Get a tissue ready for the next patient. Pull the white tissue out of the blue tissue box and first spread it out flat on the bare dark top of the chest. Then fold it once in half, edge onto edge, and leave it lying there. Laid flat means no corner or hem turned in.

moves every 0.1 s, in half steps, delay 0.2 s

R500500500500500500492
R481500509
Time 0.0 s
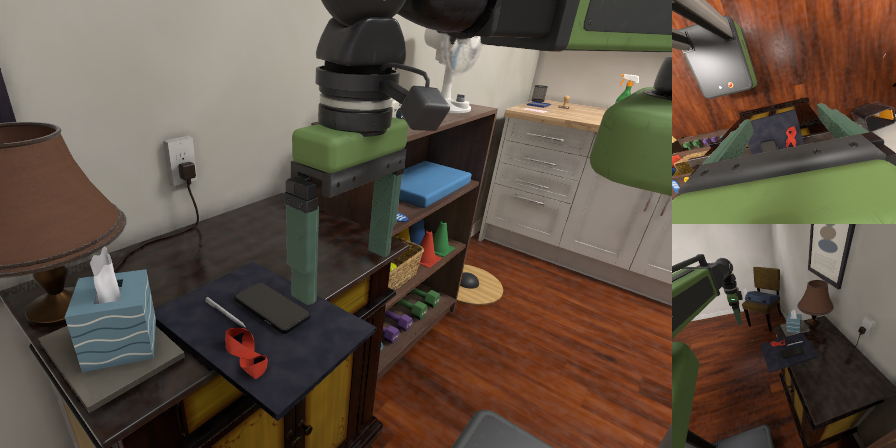C527 R506560339500600500435500424110e528493350

R450500523500500500484
R416500541500502500500
R391500552500502500490
R380500556
R377500558500502500491
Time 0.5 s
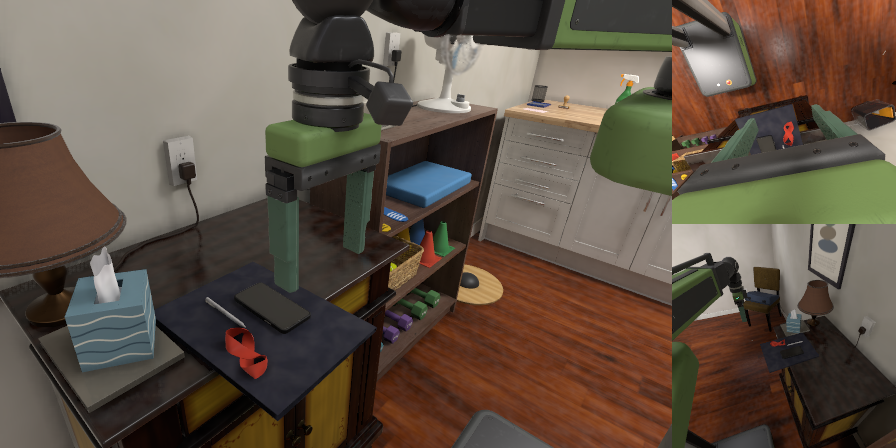C527 R497560343500600500434500424087e522493352

R376500560
R373500561501502503491
R373500561501502503500
R374500559501502503490
R374500559
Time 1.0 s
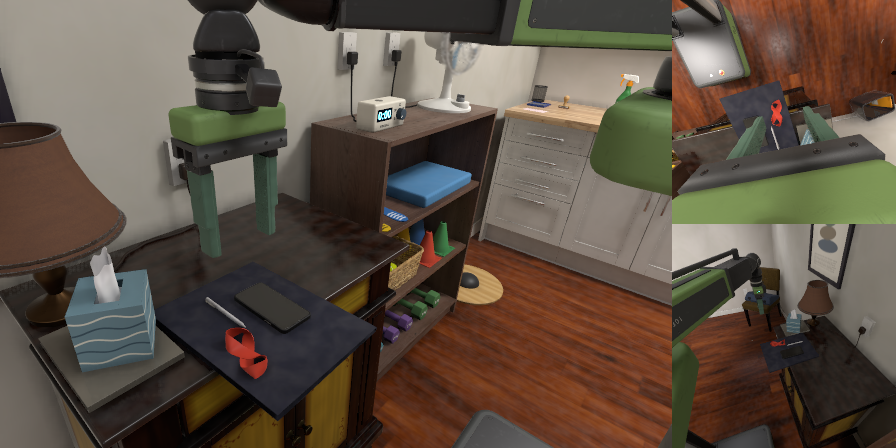C527 R473560355501600500434500425065e499493361

R374500559500502500491
R374500559500504500500
R376500560500504500490
R376500560
R376500560501502503495
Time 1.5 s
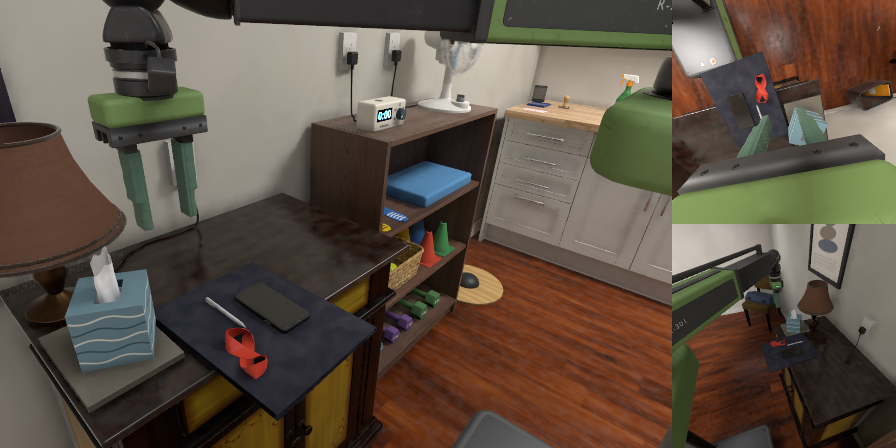C527 R447560367501600500432500427040e474493370

R385500555
R397500548
R424500536
R453500522
R477500512
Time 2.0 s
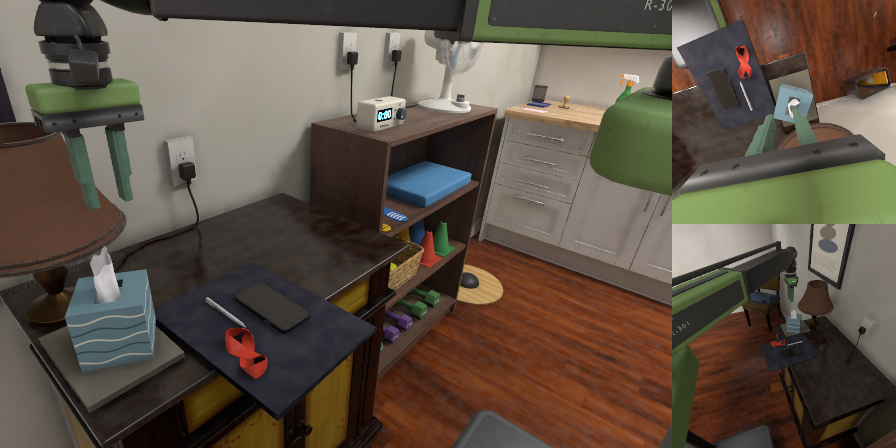C527 R424560378500600500431500427031e451493380

hold
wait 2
R500500500
R500504500
R500516500e498516499
R500534500e498534499
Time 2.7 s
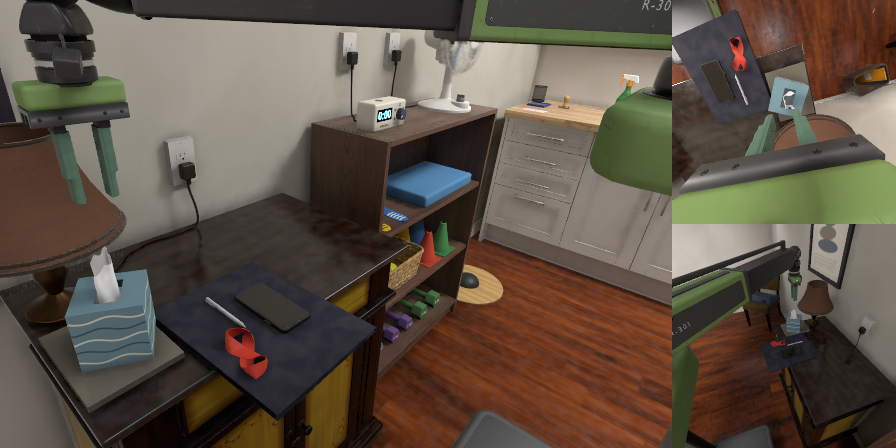C527 R420560380500600500431500427031e445493382

R500552500e498548499
R500568500e498558499
R500572500e498560499
R500572500e498560499
R500574500e498560499
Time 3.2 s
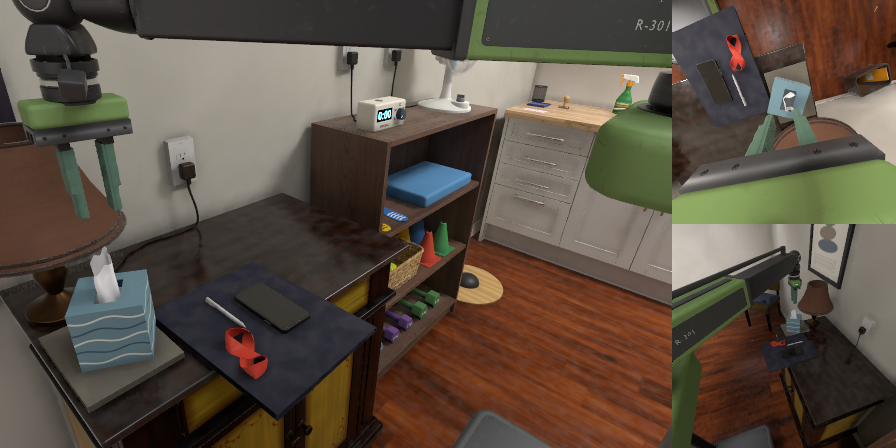C527 R420567380500600500431500427031e445499382

R500572500e498560499
R500572500e498560499
R500566500e498560499
R500554500e498554499
R500536500
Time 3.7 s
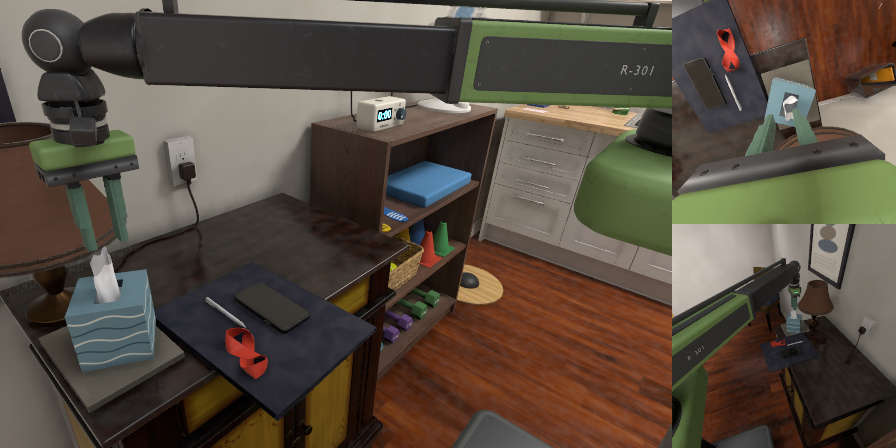C527 R420579380500600500431500427031e445512382

hold
hold
hold
hold
R501500498500500500495
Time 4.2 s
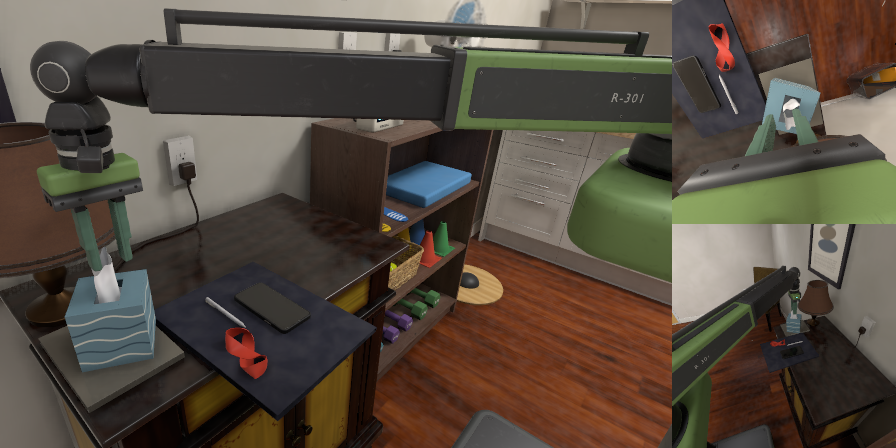C527 R420586380500600500431500427031e445519382

R502500495500500500469
hold
hold
hold
hold
hold
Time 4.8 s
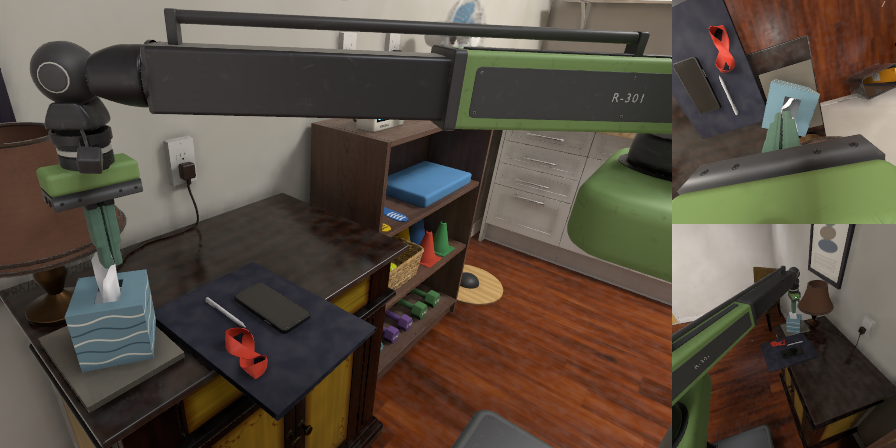C527 R420586379500600500431500427002e445519382

R500494500
R500482500e500482500
R500462500e500466500
R500444500e500450500
R500434500e500442500
R500432500e499440502
R500442500e499442502
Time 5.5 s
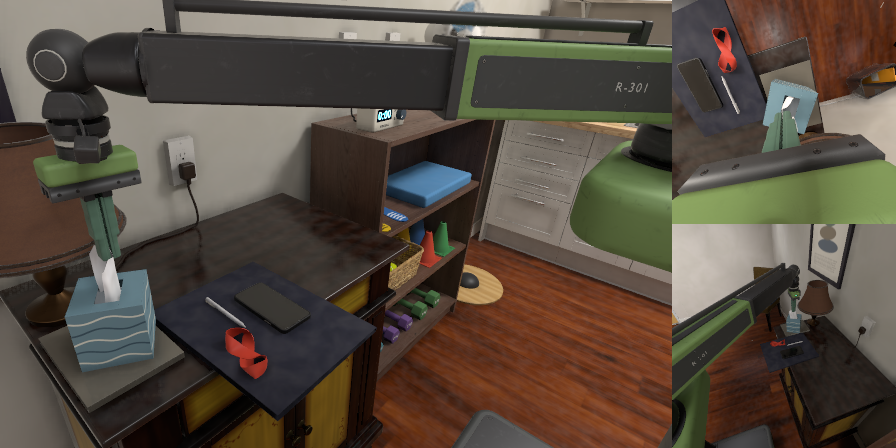C527 R420582379500600500431500427002e445515382

R500458500e499458502
hold
hold
hold
R518500532504490500500
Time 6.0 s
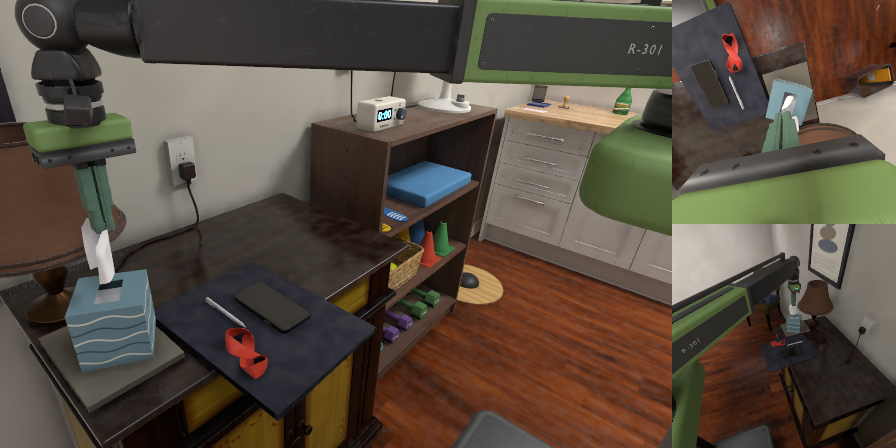C527 R420571379500600500431500427002e445504382

R536500567508482497500
R553500601512472497500
R562498620515468496500
R566496626518466495500
R569494630520464494500
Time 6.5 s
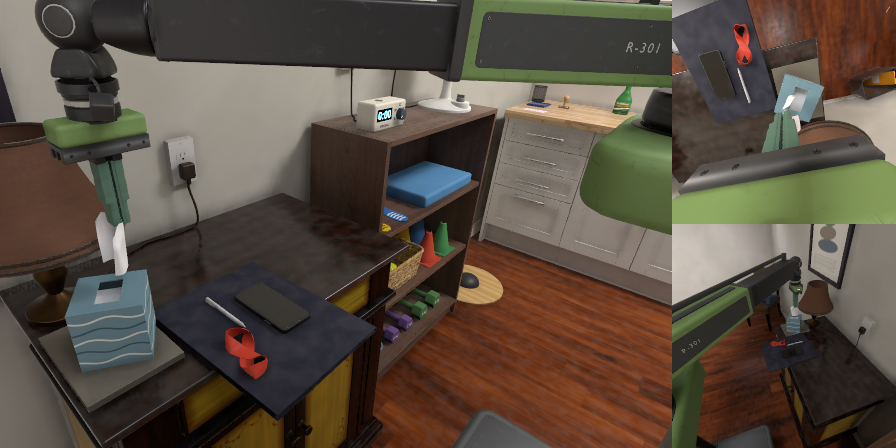C527 R425571387500600503437503422002e449504387

R569492630523464493500
R569492630523464493500
R567490629524466491500
R569488630523466488500
R569486630524466487500
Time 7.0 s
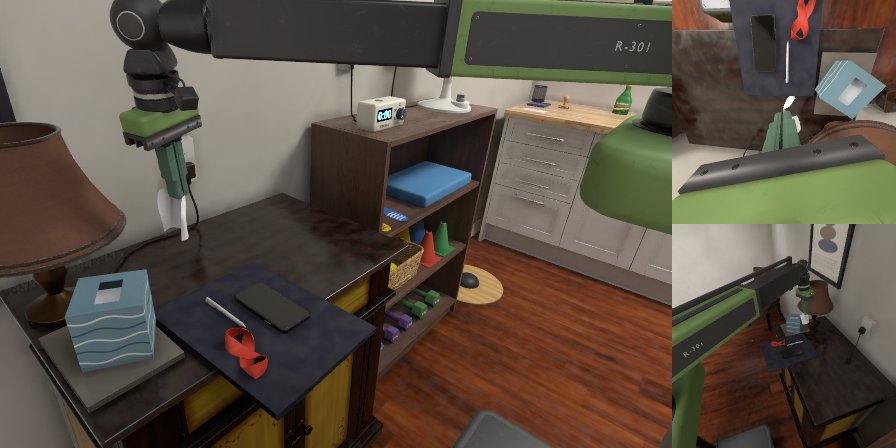C527 R439570415501598518460517410002e465504404

R568482632525466487500
R569480630526466486500
R569476630527468484500
R567474629528468482500
R567470629528468482500
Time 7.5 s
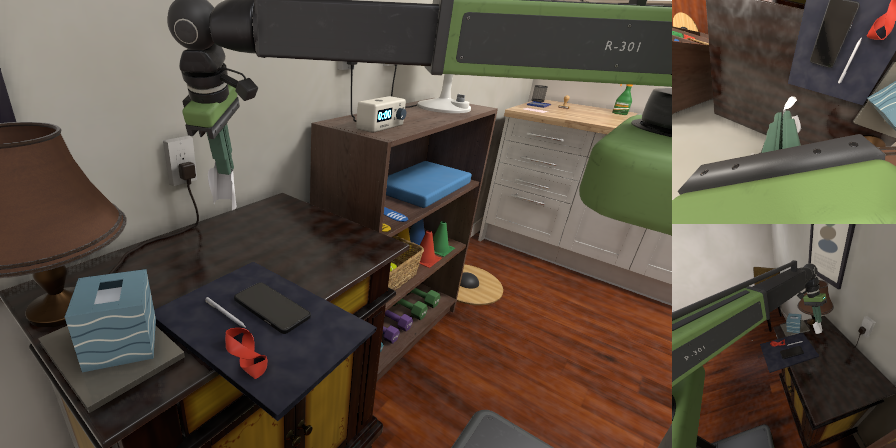C527 R452568439503595532482532407002e475504415

R567466629529468480500
R567462629529470480500
R565458628531472479500
R566456626532472477500
R566452626533472475500
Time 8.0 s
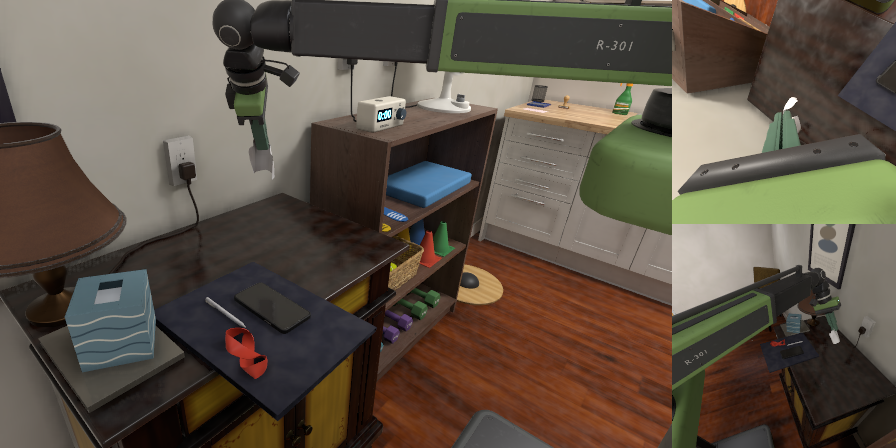C527 R467562467505585552510551415002e489504429

R564450621531474475500
R558452610528478477500
R546458591524482480500
R531468562517488486500
R518478537
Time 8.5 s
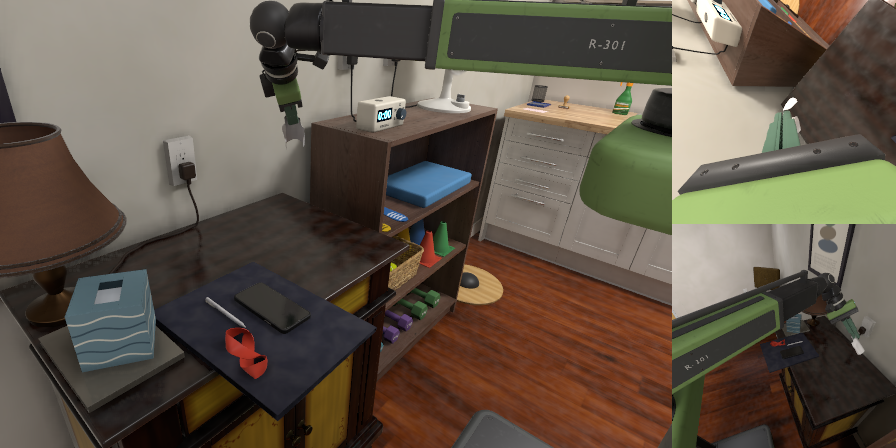C527 R478554490507573568532563429002e498504438

R508488517506498496500
hold
hold
hold
R500502500
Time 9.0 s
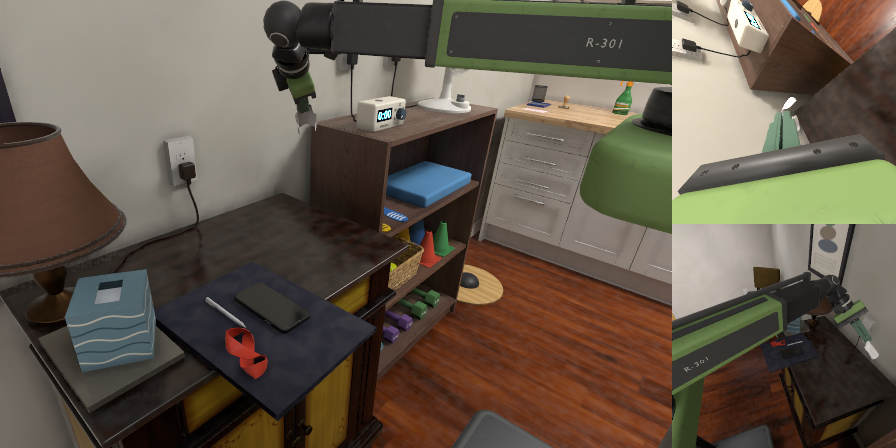C527 R483549498508567573539566436002e501504441

R500506500
R500516500e501518498
R500526500e501528498
R500540500e501540498
R500552500e502550501
R500566500e501556503
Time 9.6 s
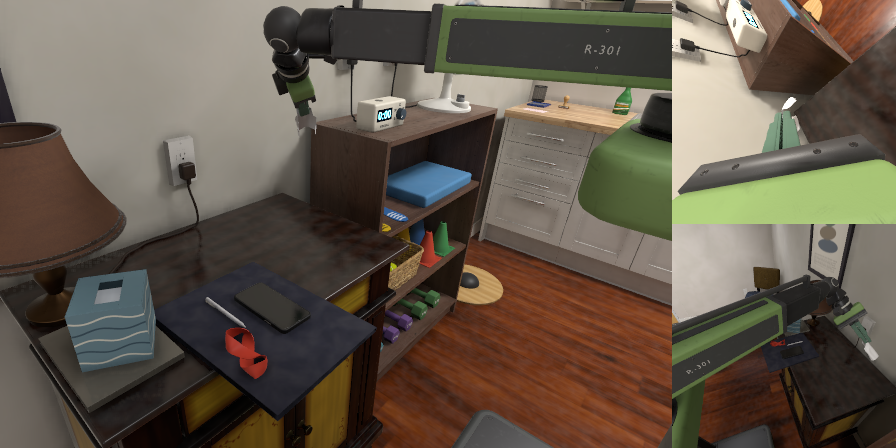C527 R483552498508567574539566436002e501506441

R500572500e502560505
R500572500e502560505
R498568499e501560503
R498568499e501560503
R500566500e502560501
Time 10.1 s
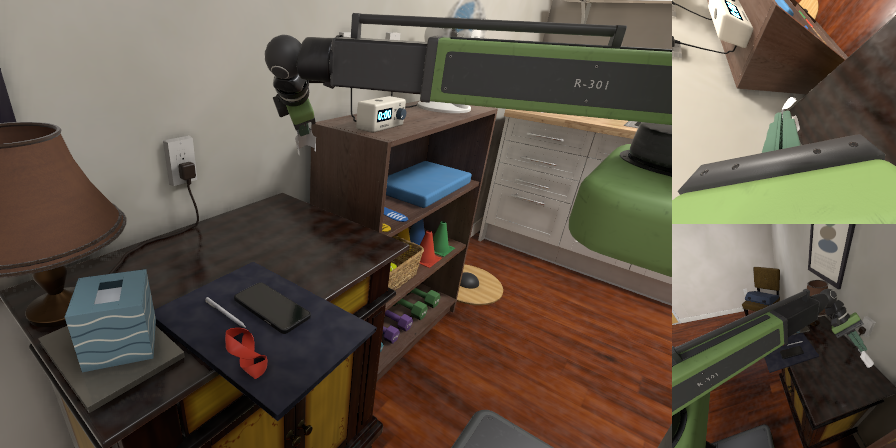C527 R483566498507568573539565435002e501520442

R500566500e502560501
R500564500e502560501
R500568500e502560501
R500566500e502560501
R500566500e502560501
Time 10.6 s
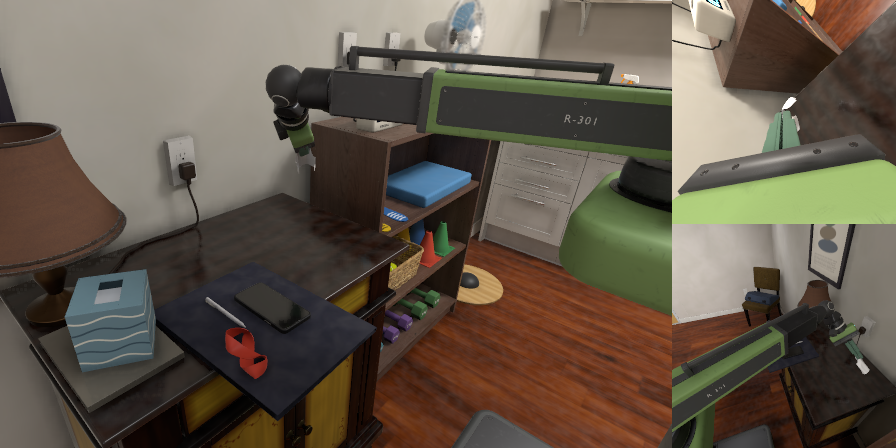C527 R483577498507568573539565435002e501530442

R500566500e502560501
R500566500e502560501
R500566500e502560501
R500566500e502560501
R500564500e500560500
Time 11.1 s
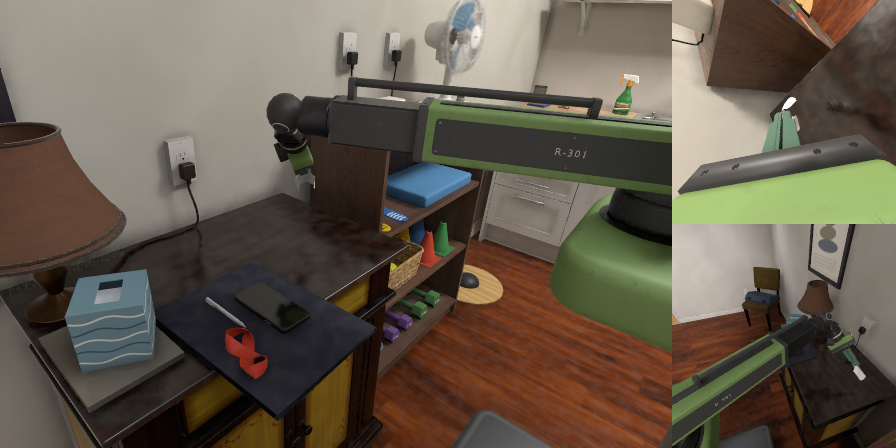C527 R483589498507568573539565435002e501542442

R500564500e500560500
R500560500e501560498
R500552500e500560496
R500540500e500546496
R500524500e501528498
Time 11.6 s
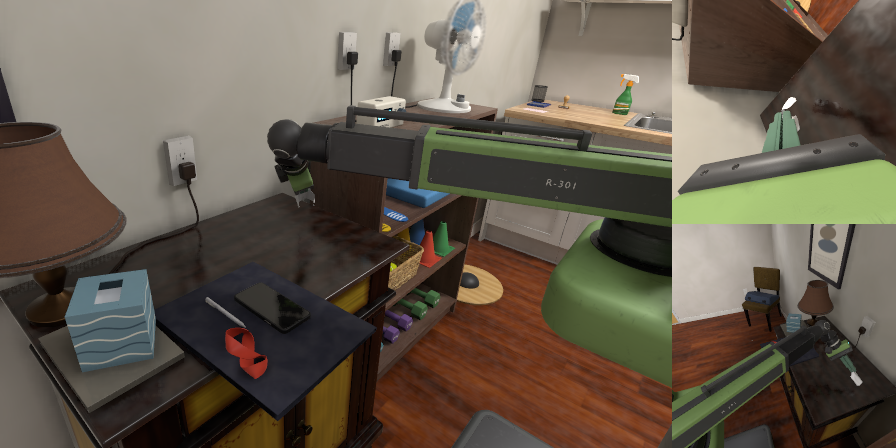C527 R483602498508568573539565435002e501555442

hold
hold
hold
R497518492490500502500
R497534481479500502500
R496542470475498502500
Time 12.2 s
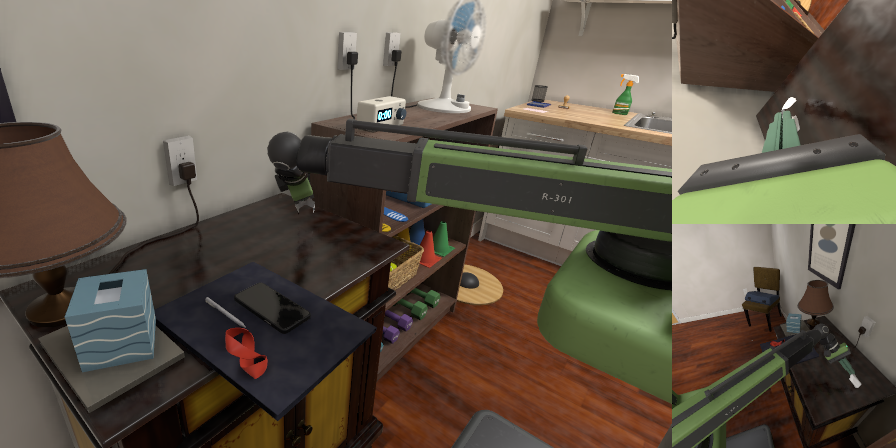C527 R483606498508567574539566436002e501561441

R496540461475498502500
R496534454479500502500
R495530452481500503500
R495526452482500501500
R494524451482500501500
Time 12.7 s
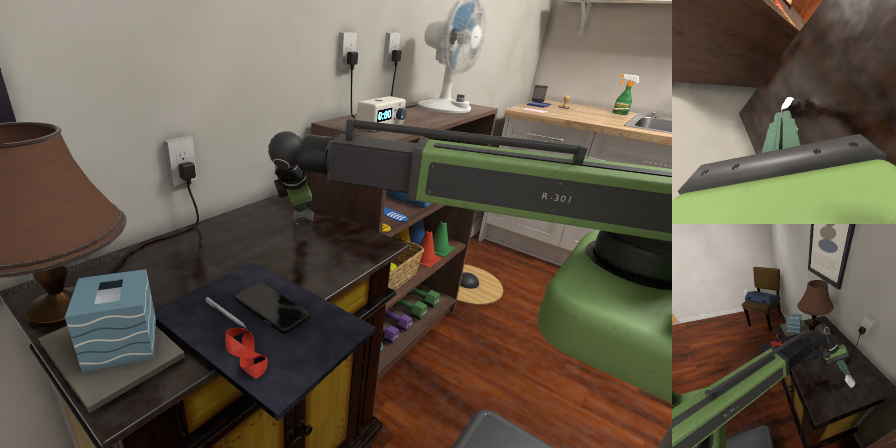C527 R482612492506577564538557428002e502561442

R495522452482500501500
R496520456484500502512
R497514468488500501500
R498506479
R497498477500500500500
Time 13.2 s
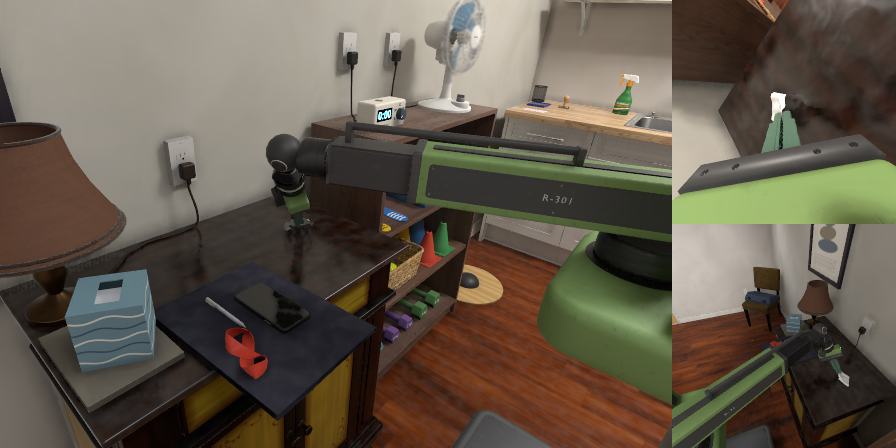C527 R481617483506584555538549421008e501561439

R495490472507500499504
R488484464512500499500
R480484462512500499506
R470492475
R462500487500500500500
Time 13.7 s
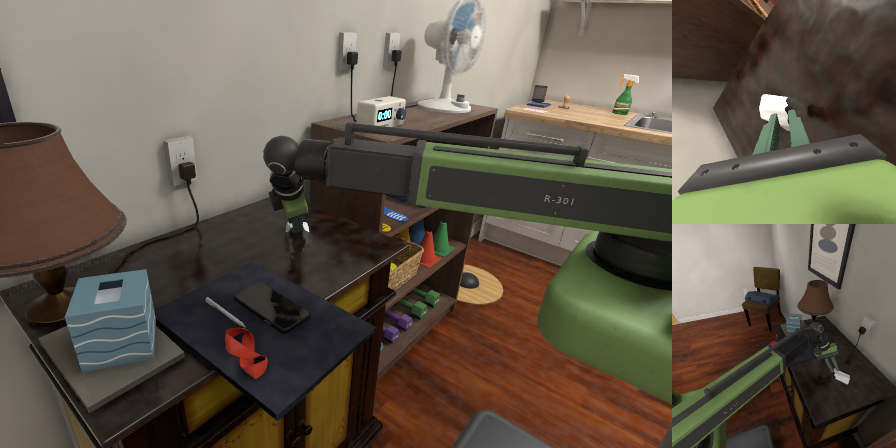C527 R480616476506583556538550422023e500561432

R467504500
R477504503496500500500
hold
hold
hold
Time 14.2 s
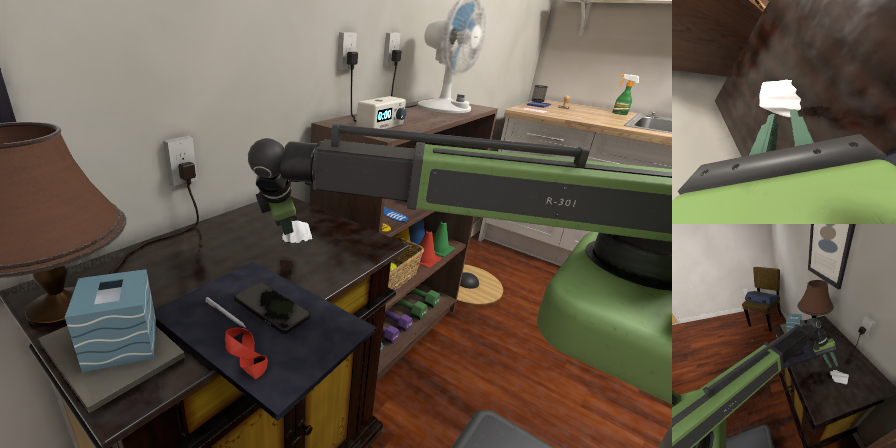C527 R474616474506582557538551422024e495561431

hold
R500500500503538528476
R500500500505576553500
R500500500506608573500
R500500500508618580500
R499500502509622583500
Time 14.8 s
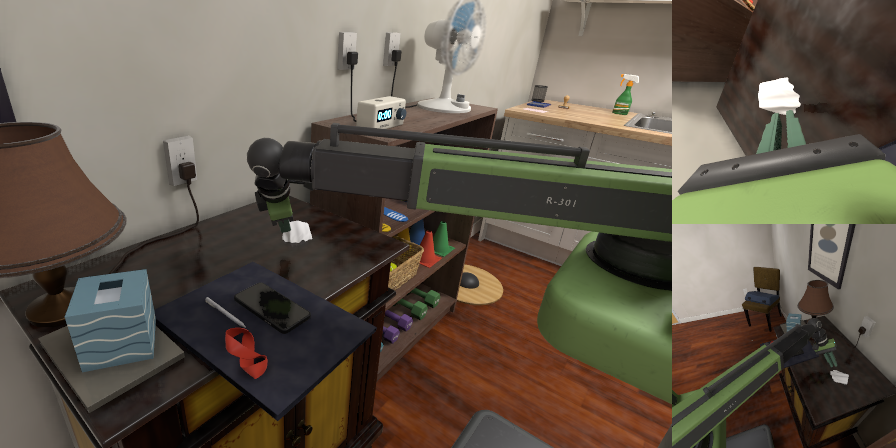C527 R474616474506583556520554418004e494561431

R499500502509624583500
R500500500508624585500
R501502507507620582500
R498508543499594570500
R497516584490566555500
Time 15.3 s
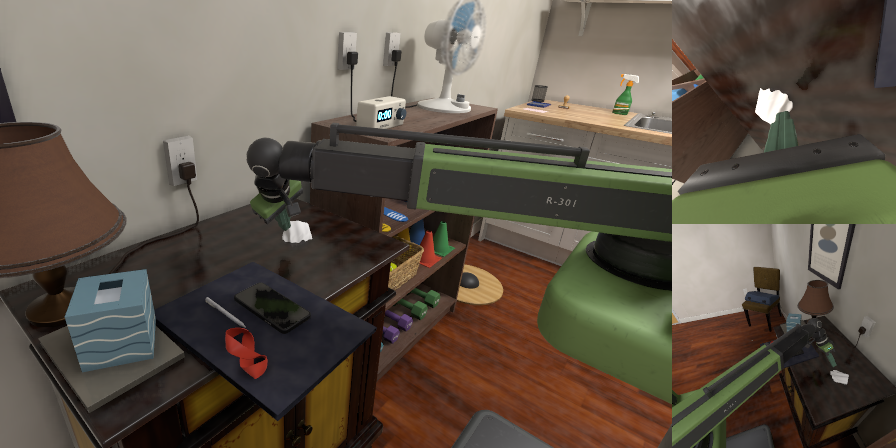C527 R474616474506583556428542446000e494561431

R495526614481542542500
R496530615474530534500
R498530582470518522500
R500526544473510512500
R500520515479502504500
